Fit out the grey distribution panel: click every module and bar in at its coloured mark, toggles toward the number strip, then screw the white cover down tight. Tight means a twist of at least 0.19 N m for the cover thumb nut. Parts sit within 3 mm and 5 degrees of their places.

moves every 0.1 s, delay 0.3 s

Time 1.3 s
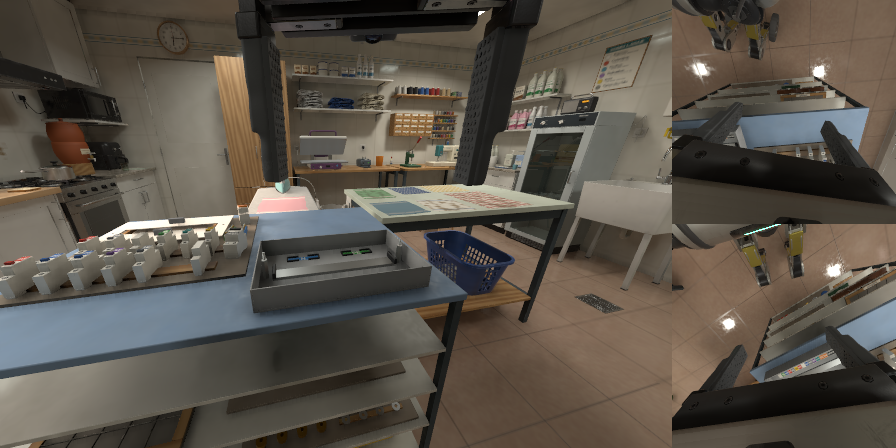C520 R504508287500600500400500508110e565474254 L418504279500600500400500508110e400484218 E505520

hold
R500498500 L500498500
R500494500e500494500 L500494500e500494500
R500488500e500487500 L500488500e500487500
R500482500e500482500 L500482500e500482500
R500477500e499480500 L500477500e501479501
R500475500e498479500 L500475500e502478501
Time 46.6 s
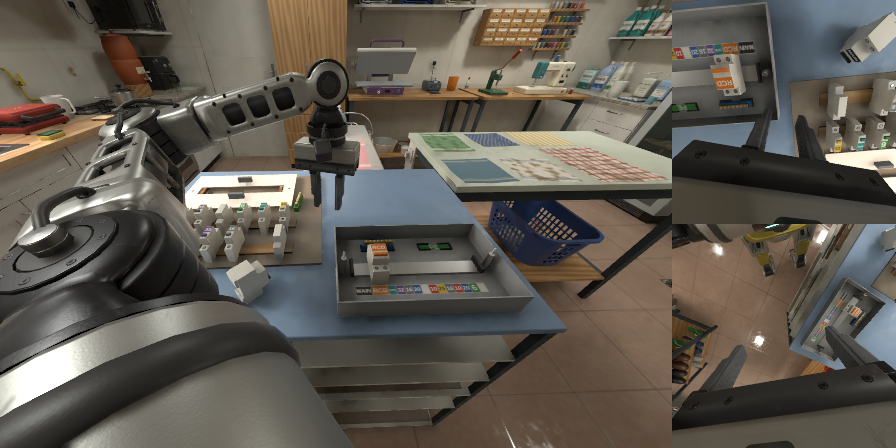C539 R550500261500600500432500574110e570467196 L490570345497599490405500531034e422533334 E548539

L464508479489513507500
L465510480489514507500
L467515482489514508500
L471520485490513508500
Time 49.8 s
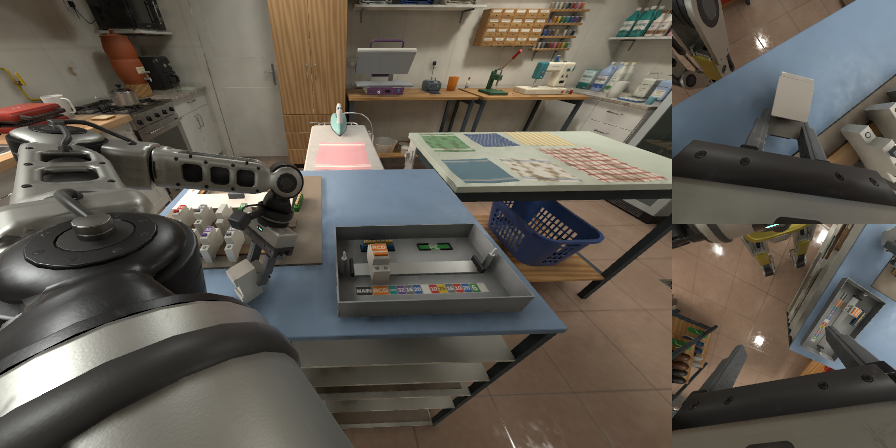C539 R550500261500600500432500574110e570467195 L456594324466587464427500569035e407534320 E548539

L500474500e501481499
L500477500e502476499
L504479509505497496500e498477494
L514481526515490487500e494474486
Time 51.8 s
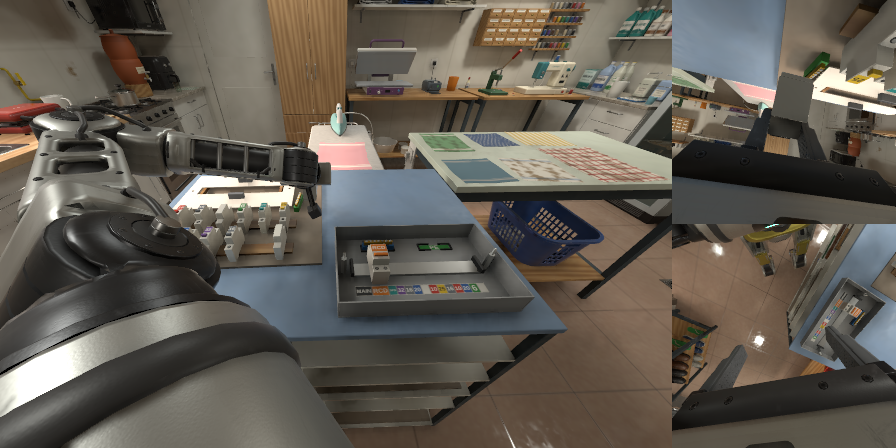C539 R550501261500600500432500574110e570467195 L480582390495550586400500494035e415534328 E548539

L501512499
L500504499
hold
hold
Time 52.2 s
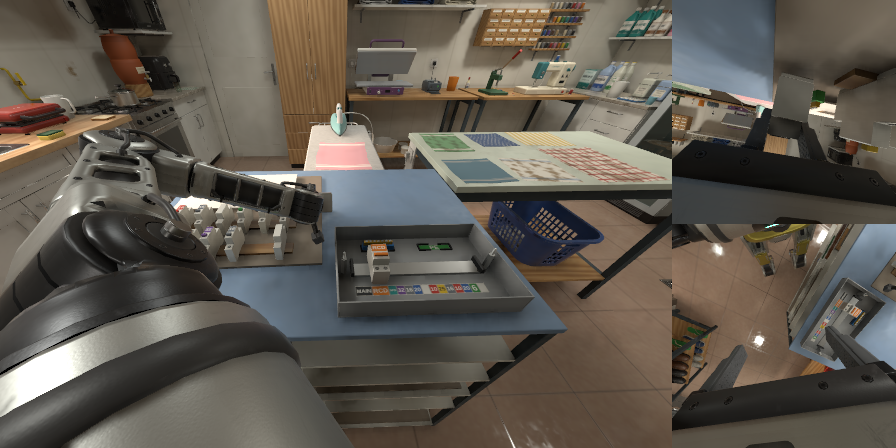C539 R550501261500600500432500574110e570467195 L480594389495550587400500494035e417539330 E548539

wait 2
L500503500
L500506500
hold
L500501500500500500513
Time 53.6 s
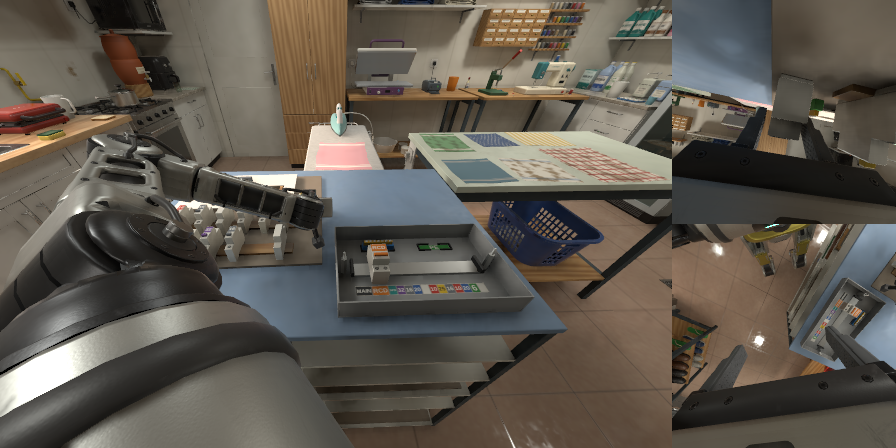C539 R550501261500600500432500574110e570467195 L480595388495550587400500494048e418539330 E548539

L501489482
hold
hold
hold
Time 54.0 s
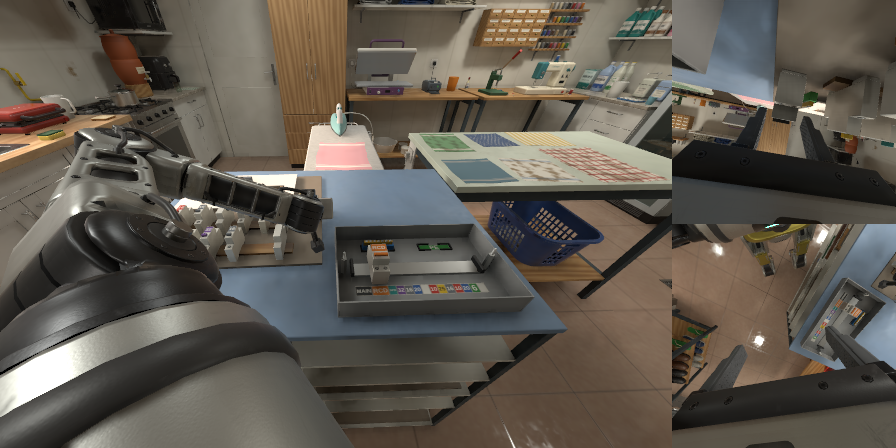C539 R550501261500600500432500574110e570467196 L481590380495550587400500494048e416536329 E548539

L500483500
L500468500499498500500
L497474502492487498500
L494489504484475497500
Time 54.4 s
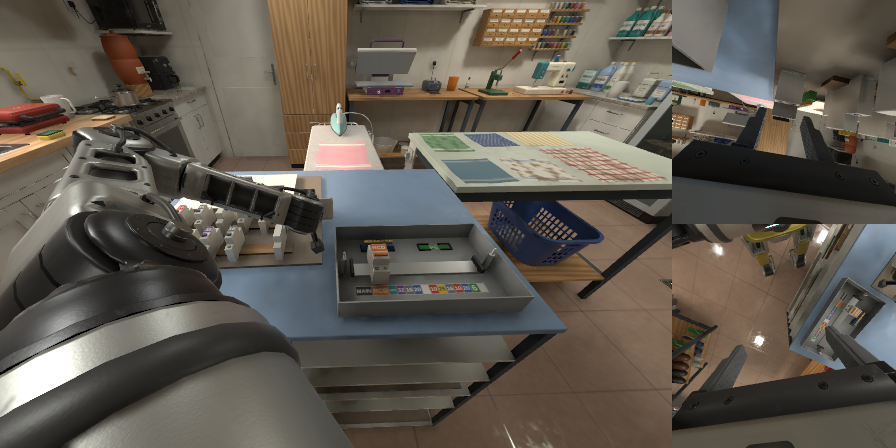C539 R550501261500600500432500574110e570467195 L481585380494550587400500493048e416535329 E548539

L495497505481471495500
L496499504481471493509
L497500504482471491500e527514514
L498501504484470489500
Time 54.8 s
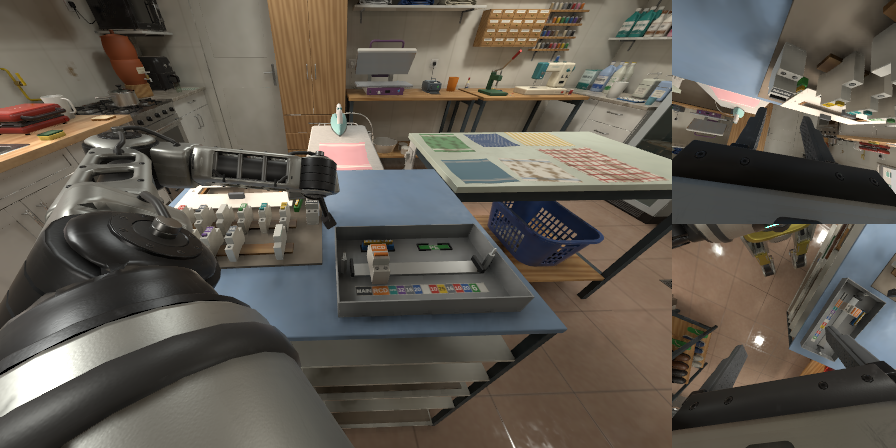C539 R550501261500600500432500574110e570467195 L479580381473566570407501464048e422541333 E548539

L499502505486470487500
L500503506487471485500e516502507
L501503507489471484500e511499505
L502504507491471483500
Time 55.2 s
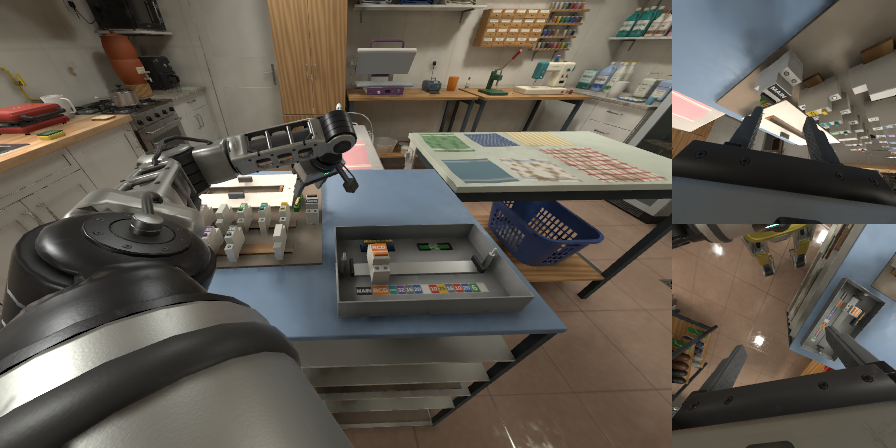C539 R550501261500600500432500574110e570467195 L478580383462586535433501426057e432546338 E548539

L503506507493471482500
L503507507495471481500
L503507505497475483500
L503506504499480486500
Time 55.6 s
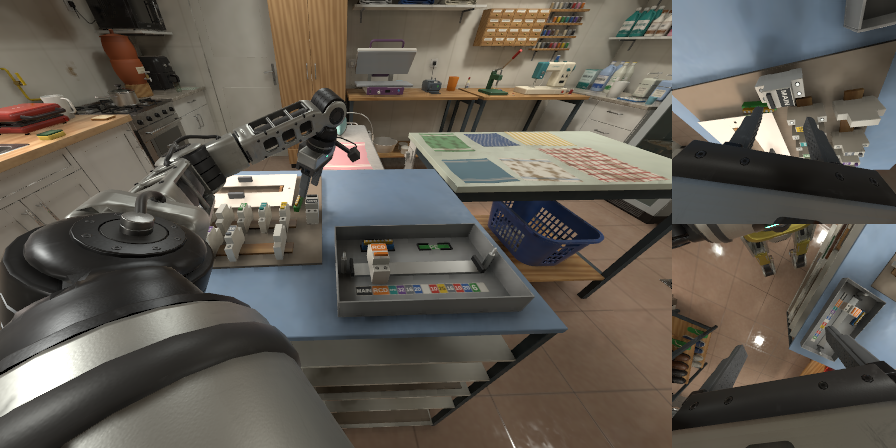C539 R550500261500600500432500574110e570467196 L479582386478597507472500404057e436546340 E548539

L502504502500486491500
L501503500500493495500
L500501500500497498500
hold
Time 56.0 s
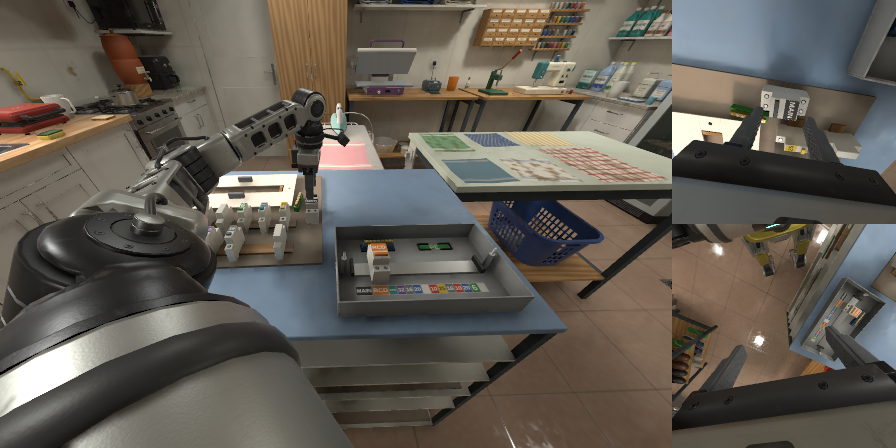C539 R550500261500600500432500574110e570467196 L480584388498600500504500400057e432546338 E548539

hold
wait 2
L500517500
L500531500
L500525500
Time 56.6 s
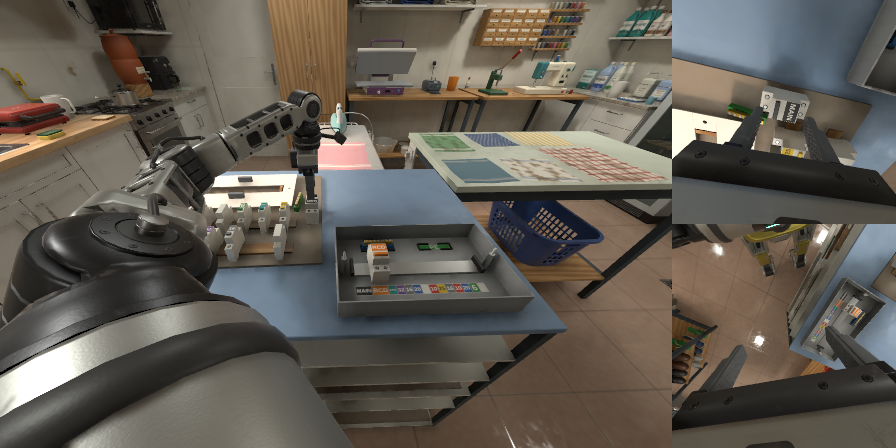C539 R550500261500600500432500574110e570467196 L480585388500600500507500400057e431546338 E548539

L500512500
L500504499
hold
L500500500
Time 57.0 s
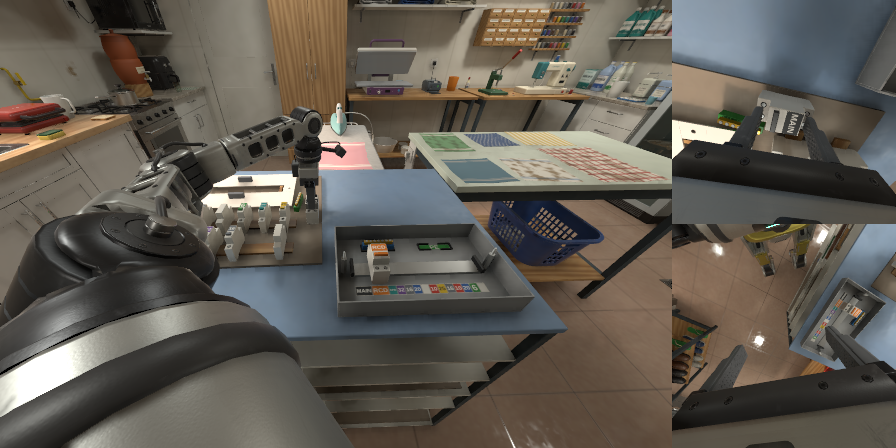C539 R550500261500600500432500574110e570467196 L480595388500600500507500400057e430548337 E548539

L500500501500500500477
hold
hold
hold
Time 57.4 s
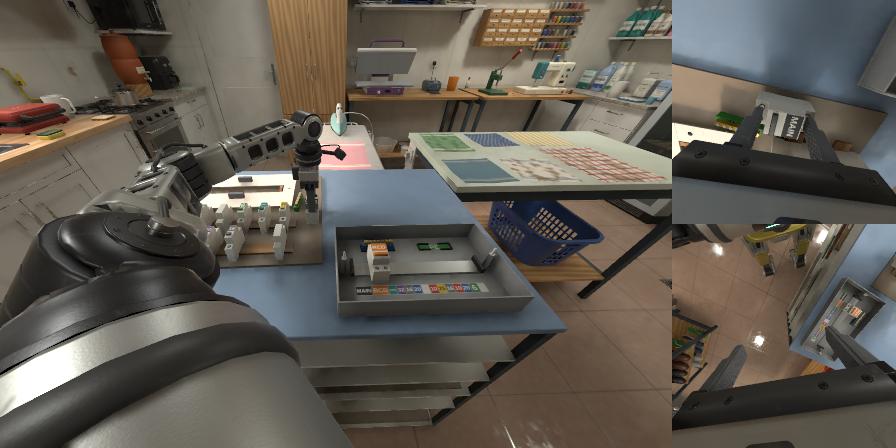C539 R550500261500600500432500574110e570467196 L480595388500600500507500400057e430548337 E548539

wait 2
L500479500
L500458500
L501449500
L501453498500503500500
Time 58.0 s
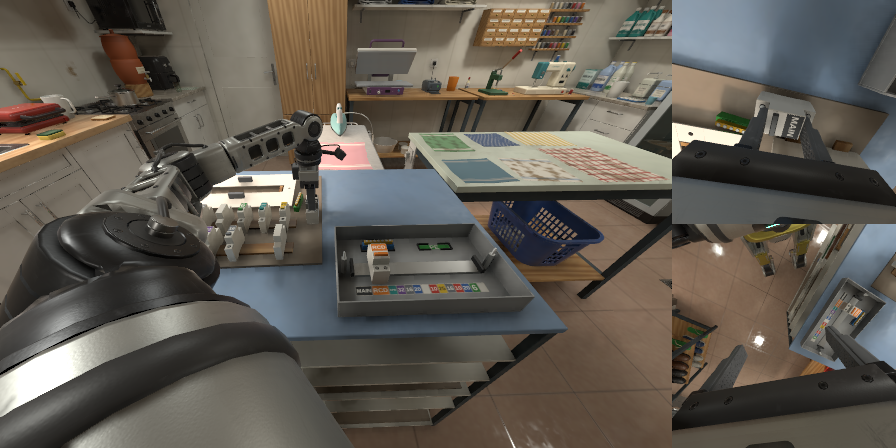C539 R550500261500600500432500574110e570467195 L480594388500600500507500400044e430547337 E548539

L505466491500516500500e504491503
L510480484500530500500e497488500
L512488480500537500500
L513492478500538500500
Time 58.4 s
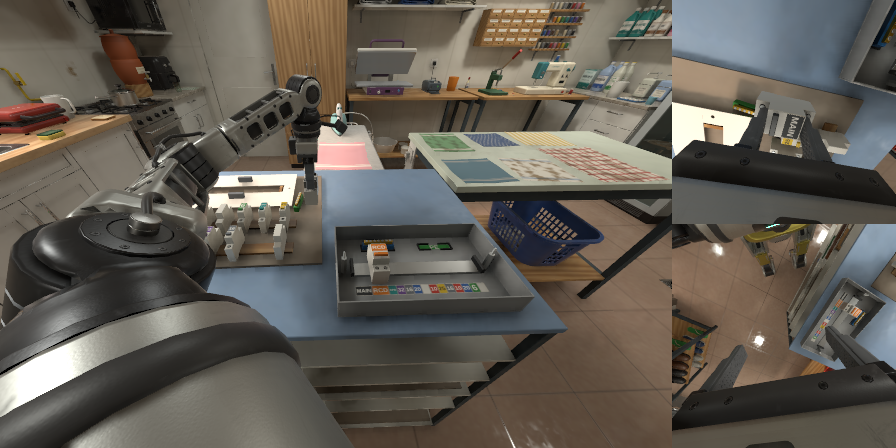C539 R550500261500600500432500574110e570467196 L480573387500600500502500400044e433544339 E548539

L513495477500537500500
L513495477500537500500e499497500
L514496477500537500500e499495500
L514497477499537500500e502498501
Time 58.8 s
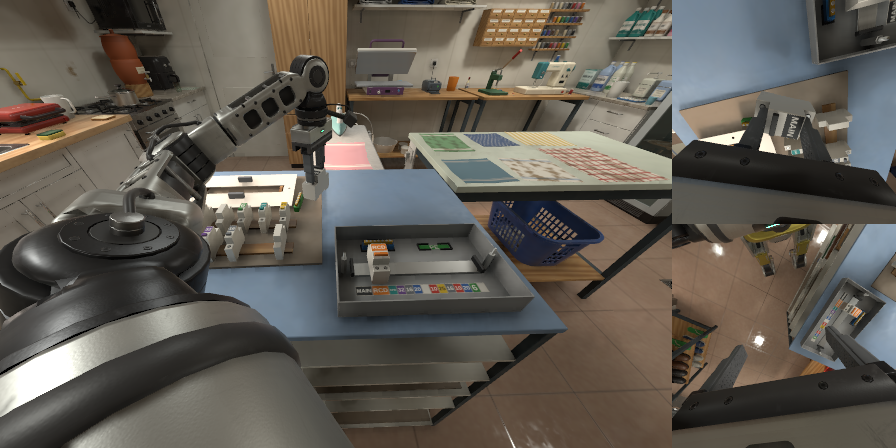C539 R550500261500600500432500574110e570467196 L486569378500600501448500414044e432542339 E548539

L514498477499537500500e502500501
L514498477500537500500e502500501
L514498476500538500500e504498502
L514500476500538500500e504498502
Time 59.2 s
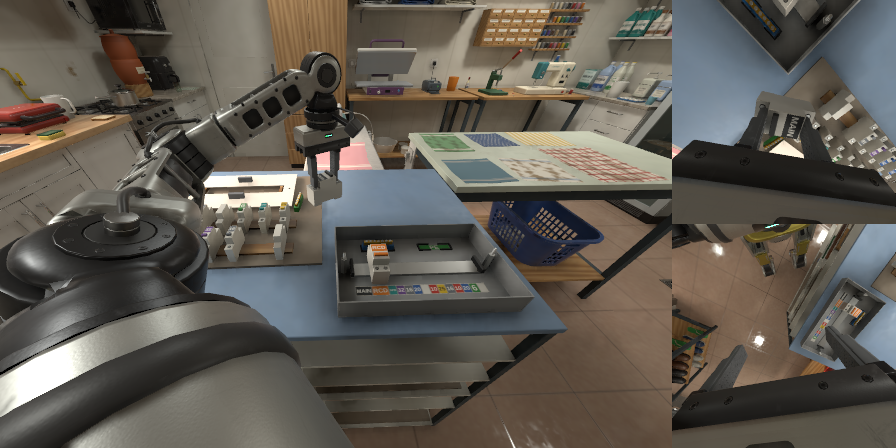C539 R550501261500600500432500574110e570467196 L492567368500600500410500456044e433541339 E548539

L514501477500537500500e507499503
L514501477499537500500e507499503
L513501477499537500500e507497503
L513502477500537500500
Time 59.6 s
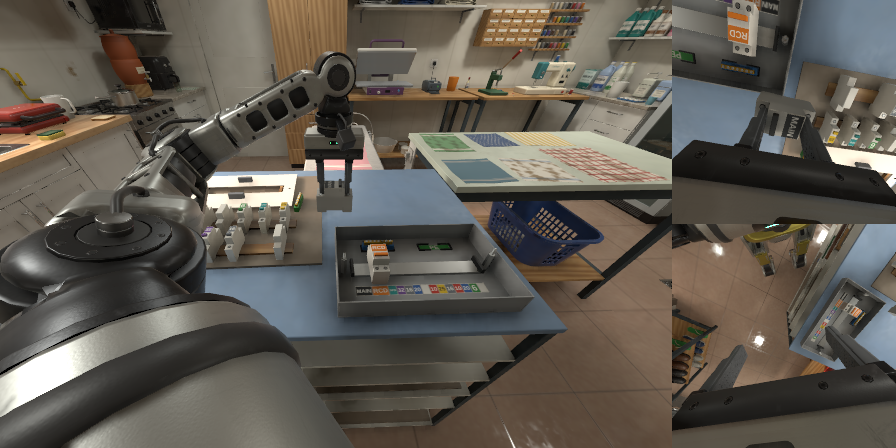C539 R550501261500600500432500574110e570468196 L499567357500600501401500513044e435540340 E548539

L514503477500537500500
L514504478500537500500e511498504
L513506478500537500500e509498503
L512508479500537500500e511502503
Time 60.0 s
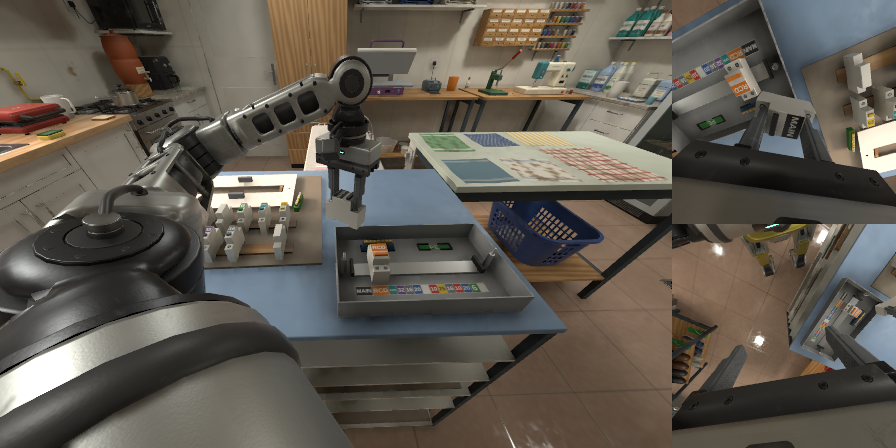C539 R550501261500600500432500574110e570467196 L505568347500600500424500565044e439540341 E548539

L510511482500533500500
L508512487500527500500
L504509493500518500500
L501506498500510500500
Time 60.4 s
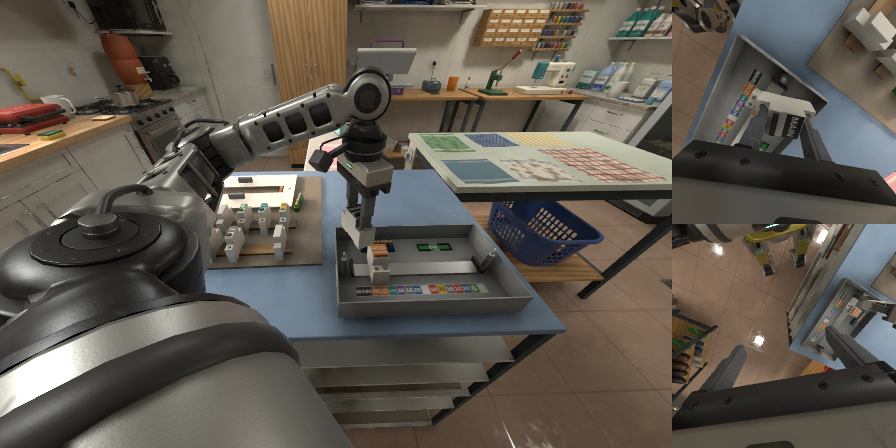C539 R550501261500600500432500574110e570468196 L511572338500600500471500596044e443541343 E548539

hold
L500500500500501500500
hold
hold
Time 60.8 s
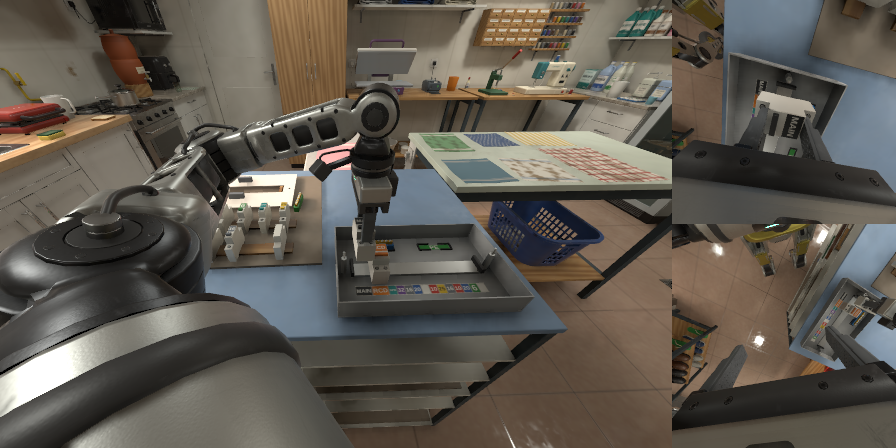C539 R550501261500600500432500574110e570467195 L512576335500600500495500600044e444542343 E548539

hold
L500518500
L501536500500500499500
L501532500
L501517500
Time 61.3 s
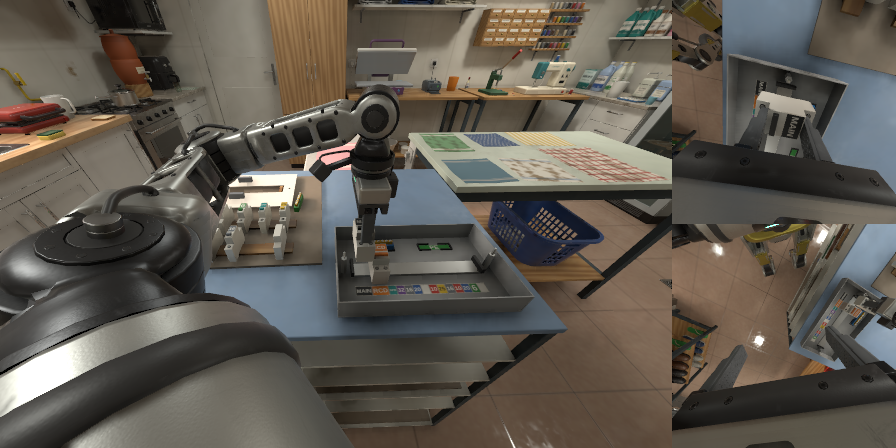C539 R550501261500600500432500574110e570467196 L512579335500600500495500600044e443543343 E548539

L501507500
hold
hold
hold
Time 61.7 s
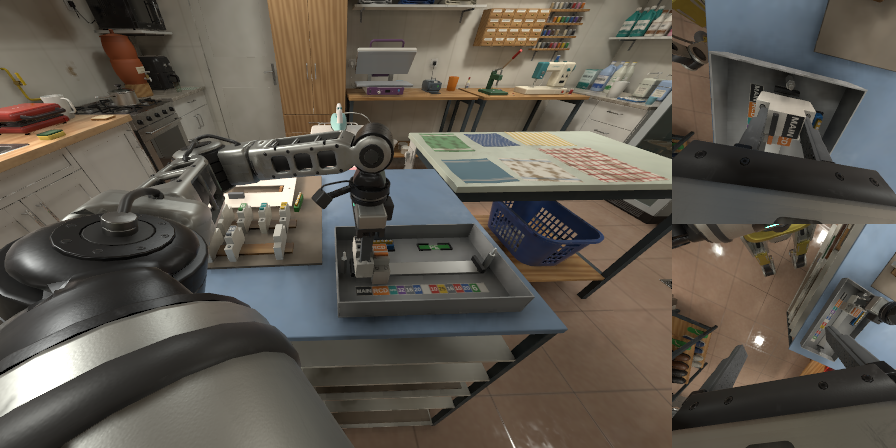C539 R550501261500600500432500574110e570467196 L513589335501600500496500600044e441546342 E548539

hold
L501500500
L501503500500499500500
L501507500
L500510500
L500507500
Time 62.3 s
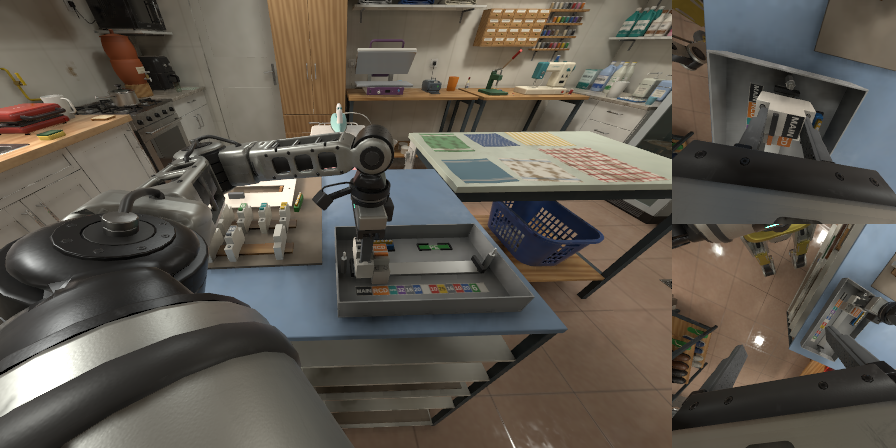C539 R550501261500600500432500574110e570467195 L513589335501600500495500600044e441546342 E548539

L500502500500500499500
hold
hold
L500501500
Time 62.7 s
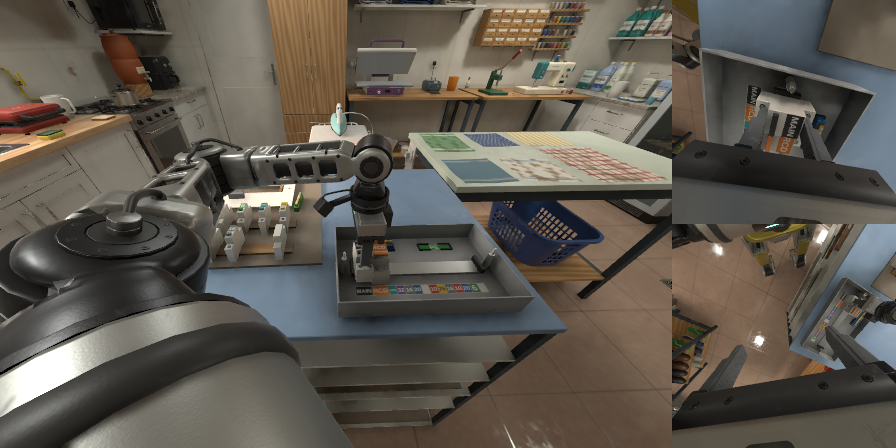C539 R550501261500600500432500574110e570467195 L513592335501600500495500600044e441547341 E548539

L500504500
L500507500
L500509500
L500510500
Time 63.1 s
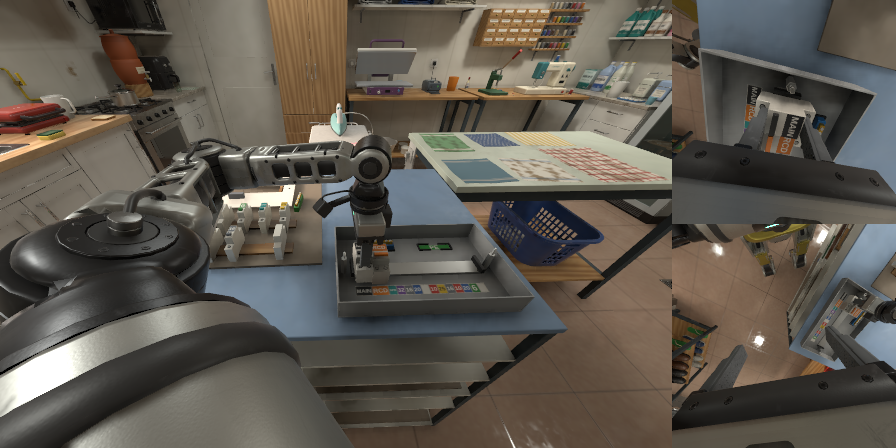C539 R550501261500600500432500574110e570467196 L513593335502600500495500600044e441547341 E548539

L500514500
hold
L500513500
L500505500
